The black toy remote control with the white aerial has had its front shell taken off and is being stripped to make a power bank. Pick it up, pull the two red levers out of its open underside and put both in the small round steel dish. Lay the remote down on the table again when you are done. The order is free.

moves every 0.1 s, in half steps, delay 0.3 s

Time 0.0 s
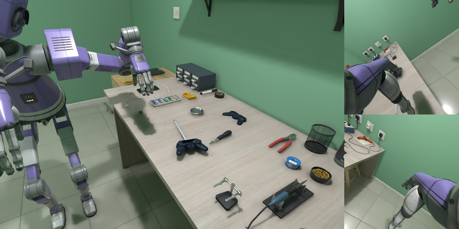C528 R415570338500600500550500414096t515488623i521606624m504606625r487607622e328534350 L466578450500600500450500586096t515512623i521394624m504394625r487393622e435577525

hold
Rm500498500
Ri498500500m500481499r500489501
Ri496500500m500456485r500458494
Ri495500500m502445462r502437467
Rm502460457r503450448
Ri498500500m502483470r502479458
Rm501496487r501496480
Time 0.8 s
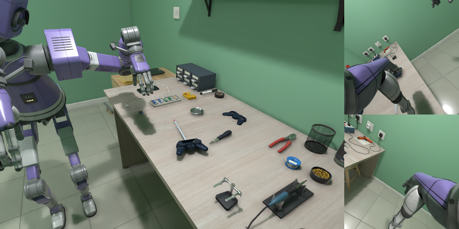C528 R415570338500600500550500414080t515488623i517606624m504560609r488562613e328534350 L466578450500600500450500586096t515512623i521394624m504394625r487393622e435577525

Rm500499494r500499493
Ri500499500m500500495r500500495 Lr500501500
R501500504502500498500t500506501i500494501r500501496 L505504505500498500500t500496501i500505501m500505500r500505500
R503498510506500497500t500511501i500489501 L514508514500496500500r500505500
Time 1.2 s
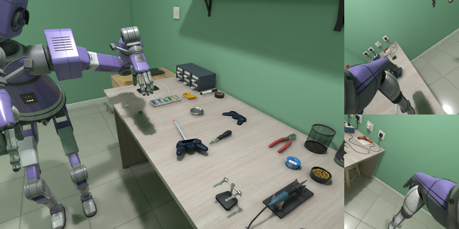C528 R415570338500600500550500414072t515488623i515605624m506544578r490539571e328534350 L466578450500600500450500586096t515512623i521394624m504394625r487393622e435577525

R505498519513498494500t500512501i500486501 L529516526500490500500t500496501i500504501m500505500r500504500
R508498527518498488500t500513500i500486500 L545524540500484500500t500494501i500503500m500500501
R511496538525498483500t500512500i500487500 L561534555500480500500t500499500i500501500m500501500
R512496546531498482500t500513500i500487500 L572540564500478500500
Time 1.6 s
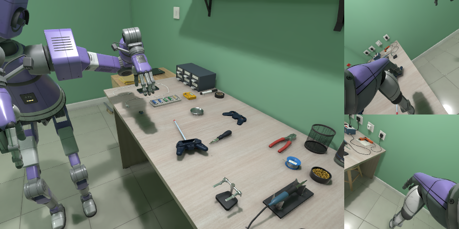C528 R416570340502600504551502414059t515496624i516596625m506544574r490540566e328534350 L469580452500600500448500585095t515508624i521399625m504398625r488398622e434578526

R513496550533498480500t500513500i500488500 L577542569500476500500t500502500
R514496546531498480500t500511500i500488500 L575542569500476498500
R512498542526498483500t500509500i500488500 L577544571502474498500
R510498534522498487500t500509500i500490500 L577542569502474498500
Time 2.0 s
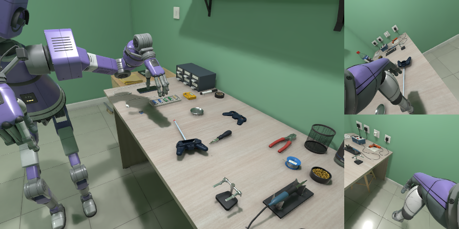C528 R419569350514596523553513416035t515511624i516579625m506544574r490540566e326537348 L483587465499600500435500576091t515506624i521401625m504400625r488399622e428582528

R507498523516498490500t500509500i500495500 L579542569500474498500
R503500510509498495500t500502499i500496499 L578540567500476498500
R501500504t501514496i502484495m500500498r500500498 L579542569500476498500e512488498
Rt500503500i500499500m500500501r500501500 L577542569500474498500e517488494
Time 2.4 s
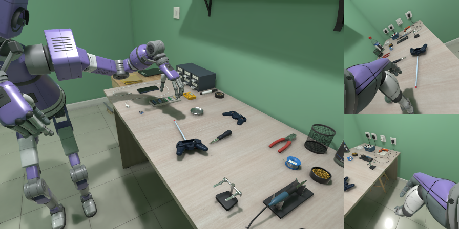C528 R422568359524588541556522420016t515524624i516565625m506544574r490540566e324543347 L500597480499600500422500562092t515507625i521400625m504400625r488399622e426584529

Rm500500501r500500501 L575542559502476498500
Rt500499501i500502501m500500501r500500501 L573544544502480498500
Rt501513496i502487495m500500497r500500498 L562538523500486498500
Rt500500501i499502501m500500499r500499500 L550536507500490498500
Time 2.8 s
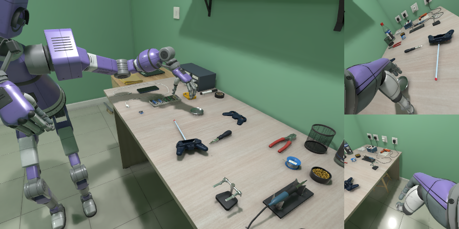C528 R422568360525586543557523421004t516532623i516558624m506543574r490541565e324544347 L517607496499600500411499546092t515507625i521400625m504400625r488399622e428583528

Rm500500501r500500501 L535528493500494498500
Rt499493502i498510503r500500501 L522518487
L510508489
hold
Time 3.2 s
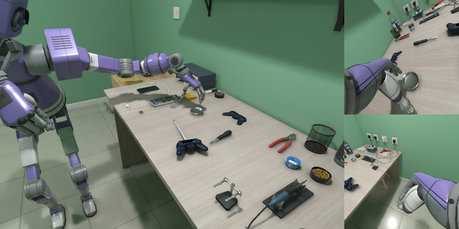C528 R422568360525586543557523421003t515533624i516559625m506544573r490540566e324544347 L529616500499600500407499537092t515507625i521400625m504400625r488399622e436580522

L500500498
hold
hold
L503502496
L507506491
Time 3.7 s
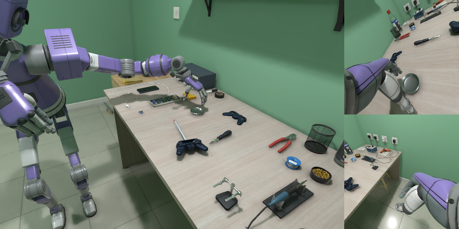C528 R422568360525586543557523421008t515531624i515563625m506544575r490540566e324544347 L531617499500600500407500537092t515507625i521400625m504400625r488399622e437580522

L510514485
L515520482
L515526482
L512532484
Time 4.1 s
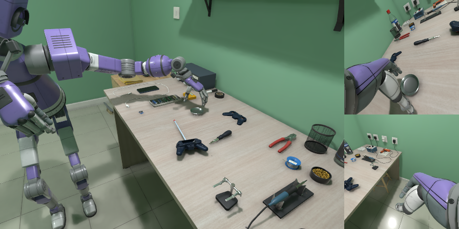C528 R422568360525586543557523421008t515531624i515563625m506544575r490540566e324544347 L532618497500600500407500537092t515507625i521400625m504400625r488399622e438580521

L508532489
L505528495
L502522498
L500516500
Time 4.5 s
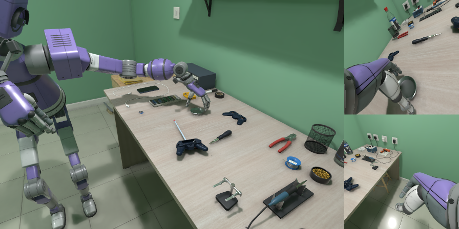C528 R422568360525587543557523421008t515531624i515563625m506544575r490540566e324544347 L534624494500600500407500537092t515507625i521400625m504400625r488399622e440580518

hold
L500502500
Lt500498500i500503500m500503500r500503500
Lt500492500i500509500m500509500r500509500
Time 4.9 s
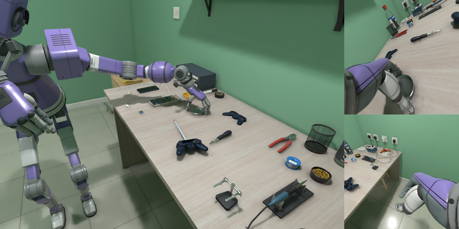C528 R422568360525586543557523421008t515531624i515563625m506544575r490540566e324544347 L535629493500600500407500537092t515507625i521400625m504400625r488399622e441581517

Lt500490500i500512500m500512500r500512500
Lt500490499i500504500m500510500r500510500
Lt500498499i500504500m500505500r500505500
Lt500497500m500502500r500502500
Lm500501500r500505500
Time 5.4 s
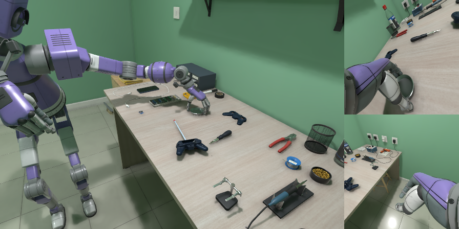C528 R422568360525586543557523421008t515531624i515563625m506544575r490540566e324544347 L535629493500600500407500537076t515499625i521409625m504408625r488407622e441581517

Lt500491501i500504500m500502500r500504500
Lt500487500i500506500m500504499
hold
L500498500t500488499i500508500m500506499r500502500
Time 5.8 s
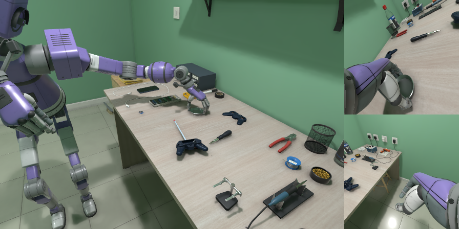C528 R422568360525586543557523421008t515531624i515563625m506544575r490540566e324544347 L535629493500600500407500537068t515496624i521412625m504412625r488414622e441581517

L500492500i500509500r500503500
L500484500t500490500i500508500m500506500
L500476500t500492500i499505500m500504500
L500470500t500494500i499503500m500503500
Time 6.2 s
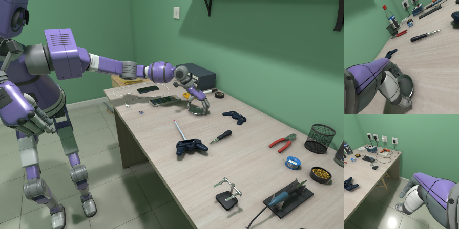C528 R422568360525586543557523421008t515531624i515563625m506544575r490540566e324544347 L535629493500600500407500537065t515493625i521413625m504413625r488417622e440581517

L500472500t500495500i500502500m500502500
L500480500t500496500
Lt500496500i500501500m500501500r500499500
Lt500497500m500502500
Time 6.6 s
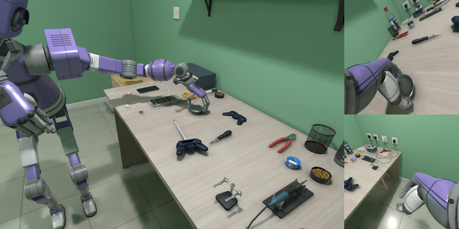C528 R422568360525586543557523421008t515531624i515563625m506544575r490540566e324544347 L535624493500600500407500537065t515494624i521414625m504414625r488418622e441580518

Lr500501500
Lr500501500
L498498498
L493492493500504500500
